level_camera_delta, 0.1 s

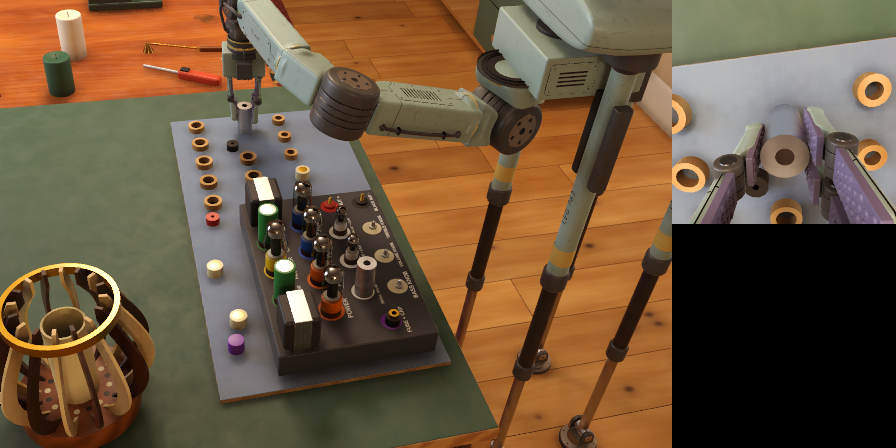R -135 893 1396, 0 100 0, 99 0 12, 29. Base. Camera 952, 4 65 76, 100 -6 0

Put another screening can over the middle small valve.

R500496500500500500471 B500500500
